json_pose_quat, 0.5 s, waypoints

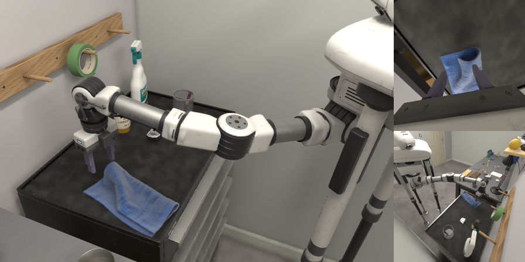R 589 579 98, 0 -2 -100, 31 -95 1, 60. Camera -157 828 754, 64 -50 -58, -59 -81 5
{"arm": {"position": [0.589, 0.579, 0.098], "rotation": [0.008, 0.988, 0.157, -0.003], "gripper": 0.060}}

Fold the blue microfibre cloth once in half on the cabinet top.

{"arm": {"position": [0.583, 0.599, 0.048], "rotation": [0.008, 0.989, 0.149, -0.002], "gripper": 0.042}}
